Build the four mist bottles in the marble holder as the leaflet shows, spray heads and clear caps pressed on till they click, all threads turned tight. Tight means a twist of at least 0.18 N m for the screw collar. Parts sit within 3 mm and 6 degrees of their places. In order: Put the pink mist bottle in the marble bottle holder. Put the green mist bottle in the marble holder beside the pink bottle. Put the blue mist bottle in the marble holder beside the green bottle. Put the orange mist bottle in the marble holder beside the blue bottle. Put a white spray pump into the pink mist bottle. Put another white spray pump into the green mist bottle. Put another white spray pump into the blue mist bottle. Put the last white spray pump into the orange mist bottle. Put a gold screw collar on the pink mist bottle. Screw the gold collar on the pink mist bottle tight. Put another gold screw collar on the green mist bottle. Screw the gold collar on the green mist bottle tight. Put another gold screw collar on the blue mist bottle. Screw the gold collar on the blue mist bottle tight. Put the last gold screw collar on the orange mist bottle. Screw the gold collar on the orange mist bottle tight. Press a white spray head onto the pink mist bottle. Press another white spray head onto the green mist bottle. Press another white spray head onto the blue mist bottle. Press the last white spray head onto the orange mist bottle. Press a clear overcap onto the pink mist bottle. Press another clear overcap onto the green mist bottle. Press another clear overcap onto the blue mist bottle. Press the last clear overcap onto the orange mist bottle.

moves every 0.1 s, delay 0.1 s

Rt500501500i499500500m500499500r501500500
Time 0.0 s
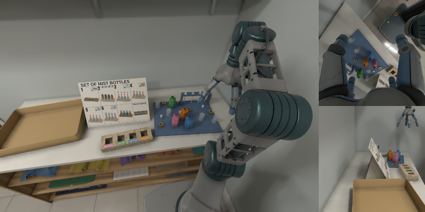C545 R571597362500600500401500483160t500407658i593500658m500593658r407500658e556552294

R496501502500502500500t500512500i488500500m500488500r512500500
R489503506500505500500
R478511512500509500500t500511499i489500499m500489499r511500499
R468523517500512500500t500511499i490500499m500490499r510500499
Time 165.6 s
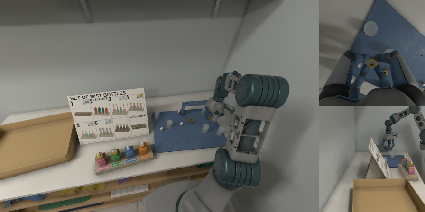C545 R580658382501600501400501506024t500479656i522500656m500522657r479500656e570558320

R440482478499469501500
R439481477499468500500
R438481476499468500500
R438483476499468501500
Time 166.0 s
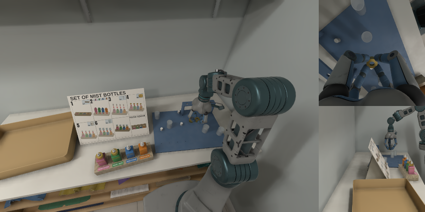C545 R552649372501600501410501457024t500479656i522500656m500522657r479500656e560553306

R438484475499468501500
R438485474499468500500
R438486473499468500500
R439487471499468501500
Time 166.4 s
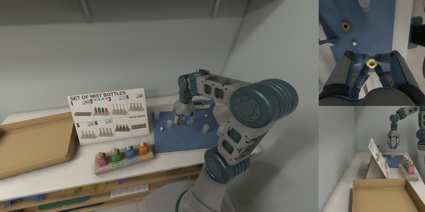C545 R526643362501600501440501420024t500479656i522500656m500522657r479500656e556552302

R439488470499468501500
R439489470499468501500
R440490470499469500500
R442491470500469500500
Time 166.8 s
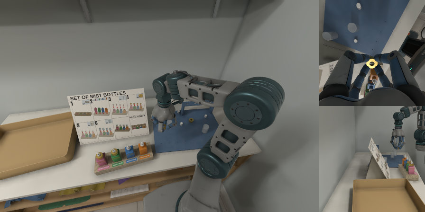C545 R500638349500600500483500401024t500479656i522500656m500522657r479500656e550552304

R445492471500471501500
R449493472499473501500
R452493474499474500500
R454494475500475500500
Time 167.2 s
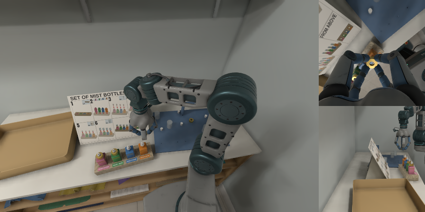C545 R476634337500600500525500403024t500479656i522500656m500522657r479500656e538552308

R463499480500480501500
R474505486500486501500
R486508492500492501500
R494509496
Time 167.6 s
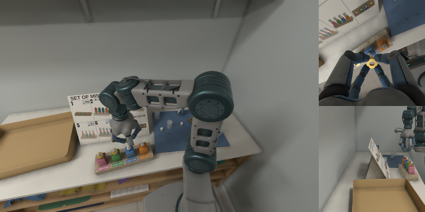C545 R462634330500600501550500413024t500479656i522500656m500522657r479500656e529553309

R499508499
R500505501
hold
R500501500
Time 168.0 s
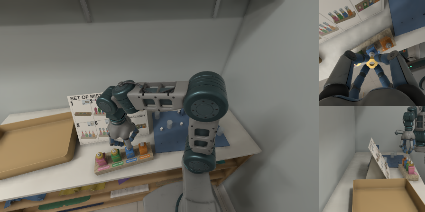C545 R461637329500600501551500414024t500479656i522500656m500522657r479500656e528553309

hold
Rt500511495
hold
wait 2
R500508500
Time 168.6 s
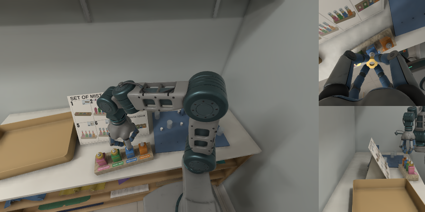C545 R461638329500600501551501414024t500479656i522500656m500522657r479500656e528553309

R500517500
R501521500
R501520500
R501516500
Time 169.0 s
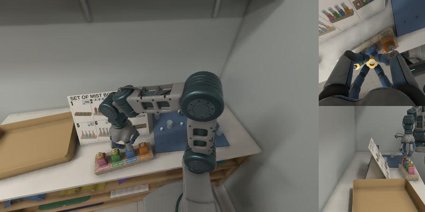C545 R461645329500600500551500414024t500479656i522500656m500522657r479500656e526553310

R500512500
R500507500
R500504500500502500500
R500502500500512500500e501503501
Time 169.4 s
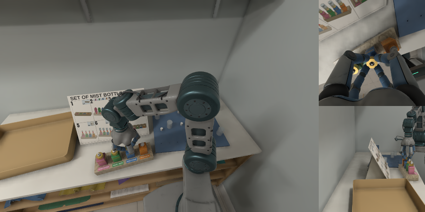C545 R461649329500600500550500413024t500479656i522500656m500522657r479500656e524554310

R500502500500524500500
R501501500500536500500m501479489r518501491
R500502500500545500500i481501489m501479489r518501491
R500502500500552500500
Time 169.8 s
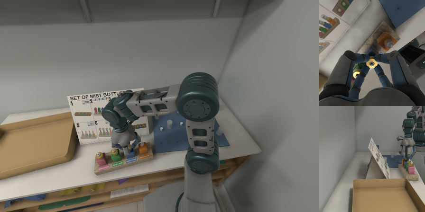C545 R462650329500600500503500400024t500479656i522500656m500522657r478500656e524554311

R500502500500557500500
R500502500500558500500
R500502500500558500500
R500501500500558500500
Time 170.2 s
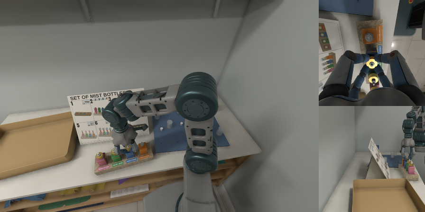C545 R461650329500600500427500431024t500479656i522500656m500522657r478500656e524554311

R500501500500559500500
R500501500500559500500
R500501500500558500500
R500501500500558500500
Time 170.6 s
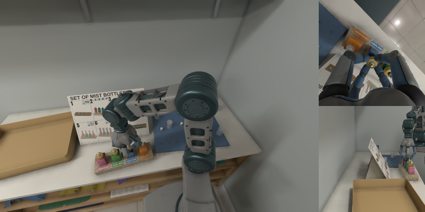C545 R461651329500600500401500510024t500479656i522500656m500522657r478500656e523554311

R500501500500558500500
R500501500500558500500
R500501500500559500500e501503502
R500501500500559500500
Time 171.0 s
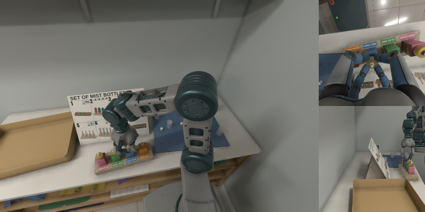C545 R462651329500600500443500582024t500479656i522500656m500522657r478500656e524554311

R501501500500558500500
R499501500499558500500
R500501500500558501500t500510496i482501491m501479489r518501491
R500501500500558501500
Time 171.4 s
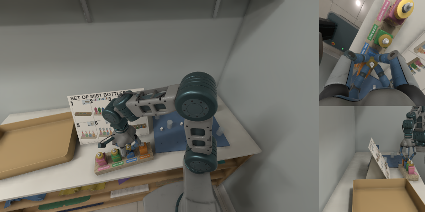C545 R461651329500600500525500597024t500478656i522500656m500522657r478500656e523554311

R500501500500559500500
R500501500500559500500
R500501500500558500500
R500501500500558500500
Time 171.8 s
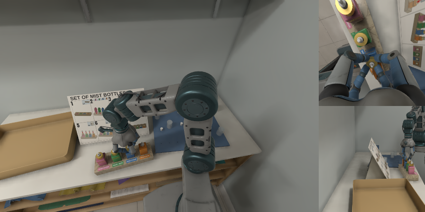C545 R461651329500600500590500544024t500478656i522500656m500522657r478500656e523554311

R500501500500555500500
R500501500500535500500
hold
hold
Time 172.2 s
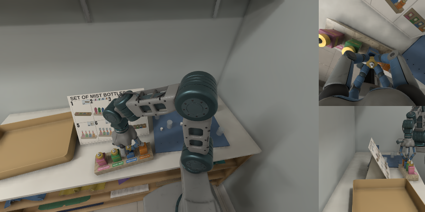C545 R462651329500600500600500493024t500478656i522500656m500522657r478500656e523553310

R500501500500500500500
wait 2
Rt500508496i486500493m501484492r514500493
Rt500503499i495500498m500495498r505500498
Rt500499500i501500500m500501500r499500500
Rt500497500i503500500m500503500r497500500
Rt500496500i503500500m500503500r497500500
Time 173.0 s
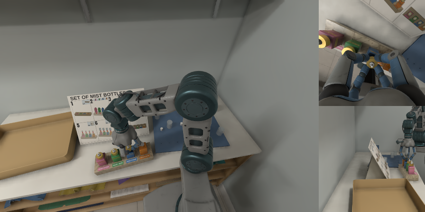C545 R461651329500600500600500492027t500477657i523500656m500523657r477500657e523553310

hold
Rm500502500r498500500
Rt500499500i501500500m500502500r498500500
R500499500501496500500t500498501i502500501r498500501
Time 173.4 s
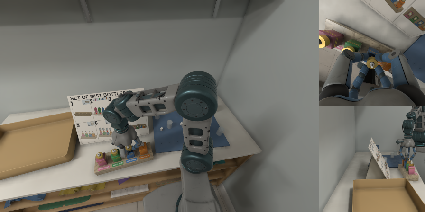C545 R462651329500600500600500493034t500473657i526500656m500526657r474500657e523553310

R500499500500477500500i502500501m500502500r498500501
R500500500500456500500i502500501
R500500501500446500500r499500500
R500500500500444500500
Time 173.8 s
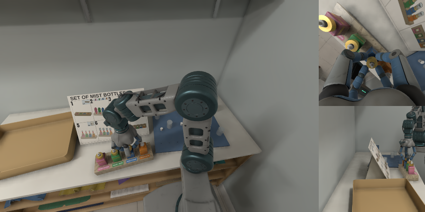C545 R462651329500600500590500545037t500472658i528500657m500528657r472500658e523553310

R500500500500443500500
R500500500500443500500
R500500500500444500500
R500500500500444500500
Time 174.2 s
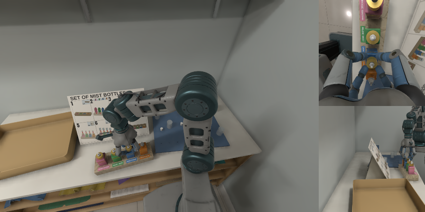C545 R462651329500600500527500596037t500472658i528500657m500528657r472500657e523554311

R500500500500444500500
R500499500500443500500
R500499500500443500500
R500500500500444500500
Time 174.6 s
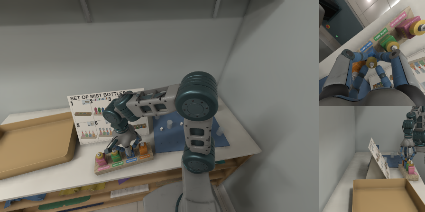C545 R462651329499600500447500585037t500472658i528500657m500528657r472500657e524554311

R500500500500444499500
R500500500500444499500
R499500500500444500500
R500500500500443500500
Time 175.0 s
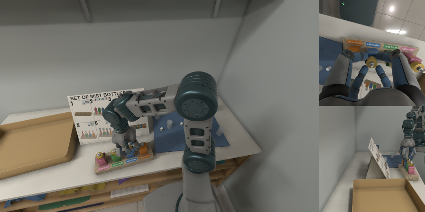C545 R461651329500600500402500518037t500472658i528500657m500528657r472500657e523554311

R500500500500443500500
R500500500500444500500
R500500500500444500500
R500500500500444500500
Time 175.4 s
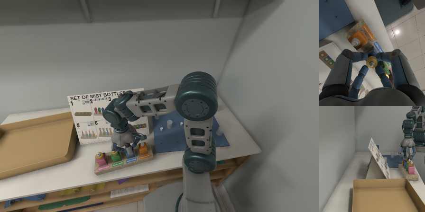C545 R461651329500600500421500439037t500472658i528500657m500528657r472500657e523554311

R500500500500444500500
R500500500500443500500
R501500500500443500500
R500499500500444500500
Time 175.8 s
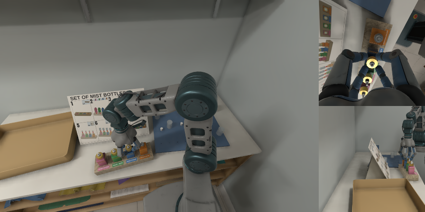C545 R461651329500600500492500400037t500472658i528500657m500528657r472500657e523554311

R500499500500444500500
R500500500500444500500
R500500500500444500500
R500500500500447501500
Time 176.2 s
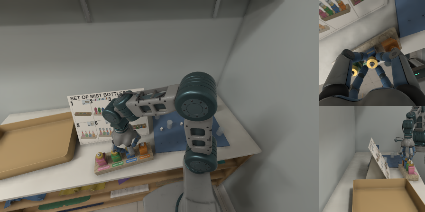C545 R461651329500600500568500427037t500472658i528500657m500528657r472500657e523554311

R500500500500466501500
hold
hold
hold
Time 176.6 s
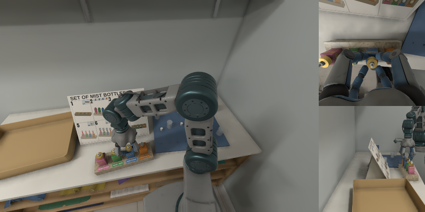C545 R461651329500600500587500450037t500472658i528500657m500528657r472500657e524554311

Rt500511500i489500500m500489500r511500500
hold
Rt500503499i496500499m500497499r504500499
Rt500504496i491500495m500491495r509500495
Rt500510494i484500491m500484491r516500491
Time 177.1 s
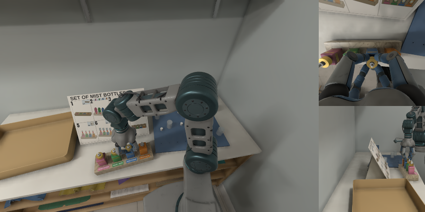C545 R461651330500600500587500450027t500477658i523500658m500524658r477500658e524554311

Rt500512494i481500490m500481490r519500490
R500499500500511500500i482500491m500482491
R500500500500532500500
R500500500500547500500e500503501
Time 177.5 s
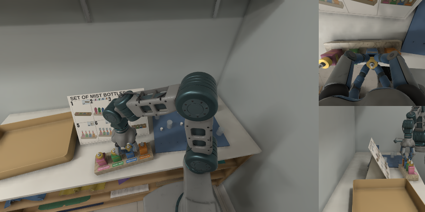C545 R461651329500600500583500445024t500479656i522500657m500522657r478500657e524554311

R500500500500553500500
R501500500500553500500
R500501500500553500500
R500501500500553499500
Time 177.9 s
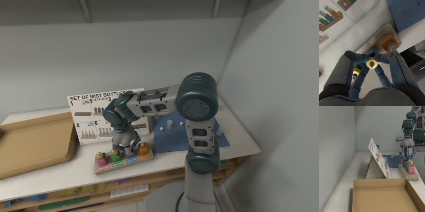C545 R461651329500600500516500401024t500479656i522500657m500522657r478500657e524554311

R500500500500553499500
R500500500500553500500
R500501500500553500500
R500501500500553500500
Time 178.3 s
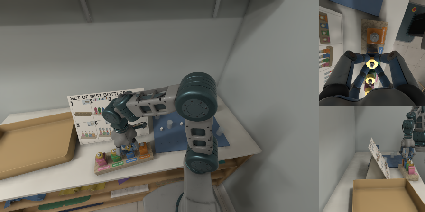C545 R462651329500600500442500419024t500479656i522500657m500522657r478500657e523554311

R500500500500553500500
R500500500500553500500
R500500500500553500500
R500500500500553500500
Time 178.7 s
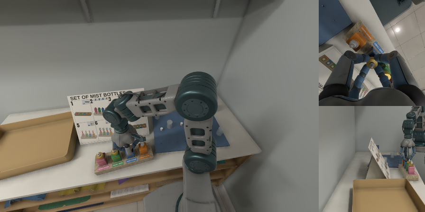C545 R461651329500600500401500484024t500479656i522500657m500522657r478500657e523554311

R500500500500553500500
R500500500500553500500
R500500500500553500500e501502501
R500500500500553500500
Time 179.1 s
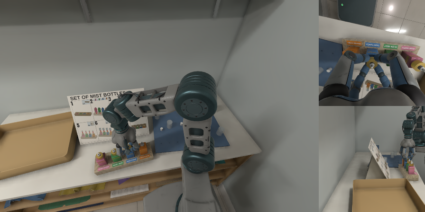C545 R461652329500600500413500550024t500479656i522500657m500522657r478500657e523554311

R501500500500553500500
R500501500500553500500t500510496
R500501500500553500500
R500500500500553500500
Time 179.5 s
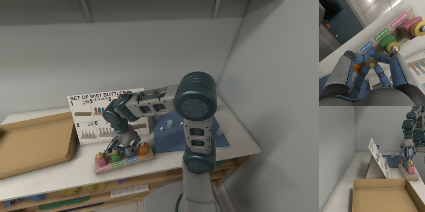C545 R462652329500600500483500599024t500479656i522500657m500522656r478500657e523554311

R500500500500553500500
R500500500500553500500
R500500500501553500500
R500500500501553500500
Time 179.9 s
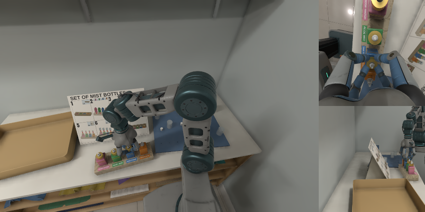C545 R462652329500600500549500587024t500479657i522500657m500522657r478500657e523554311

R500500500500553500500
R500500500500553500500
R500500500500553500500e502501501
R500500500501541500500
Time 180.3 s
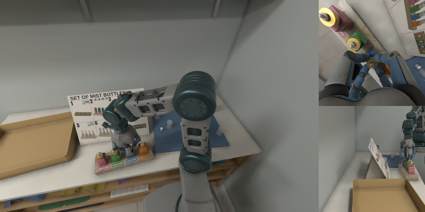C545 R461652329500600500598500518024t500479657i522500657m500522657r478500657e523553310

R501500500500520500500
hold
R500500500500501500500
hold
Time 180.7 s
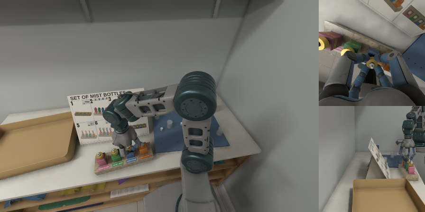C545 R461652329500600500599500490024t500479657i522500657m500522657r478500657e523554311

hold
Rt500505498i491500496m500491496r509500496
Rt500499500i499500500m500499500r499500500
Rt500498500i502500500m500502500r498500500
Rt500496500i504500500m500504500r496500500
hold
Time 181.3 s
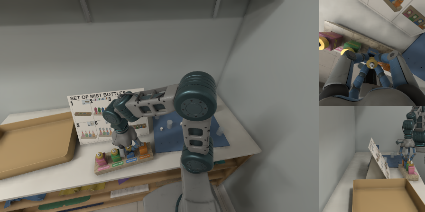C545 R461652329500600500599500490030t500476657i524500657m500525657r476500657e523553311

hold
Rt500498500i502500500r498500500
Ri502500500m500501500r498500500
R500500500500486500500t500498500i502500500m500501500
R500500500500463500500
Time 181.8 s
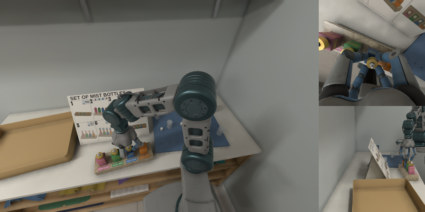C545 R461652329500600500600500492035t500473657i527500657m500527657r472500657e523554311

R500500500500446500500m500501500
R500500500500441500500
R500499500500440500500
R500499500499440500500
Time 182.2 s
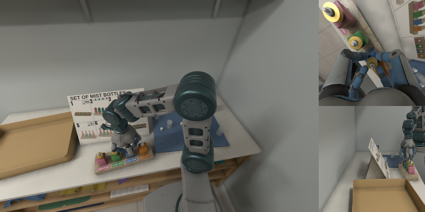C545 R461652329500600500577500563037t500472657i528500657m500528657r472500657e523554311

R500500500499440500500
R501500501500440500500
R500500500500440500500
R500500500500440500500
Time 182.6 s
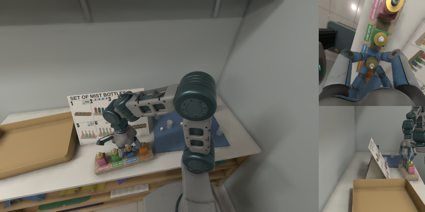C545 R462652329500600500499500600037t500472657i528500657m500528657r472500657e523554311

R500500500500440500500
R500500500500440500500
R500500500500440500500
R500500500500440500500
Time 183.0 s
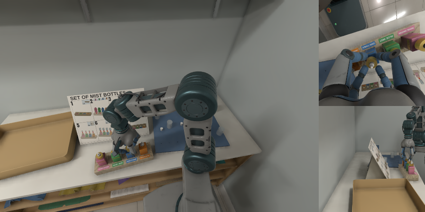C545 R461652329500600500422500563037t500472657i528500657m500528657r472500657e523554311

R500499500500440500500
R500499500500440499500
R500500500500440499500
R500500500500440500500
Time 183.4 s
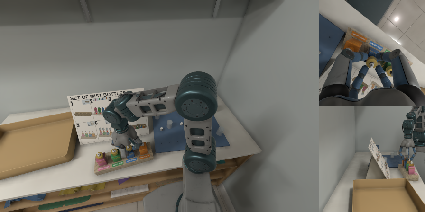C545 R461652329500600500402500479037t500472657i528500657m500528657r472500657e523554311

R500500500500440500500
R500500500500440500500
R500500500500440500500
R500499500500440500500
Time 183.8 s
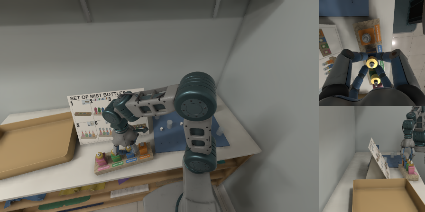C545 R461652329500600500454500411037t500472657i528500657m500528657r472500657e523554311

R500499500500440500500
R500500500500440500500
R500500500500440500500
R500500500500440500500
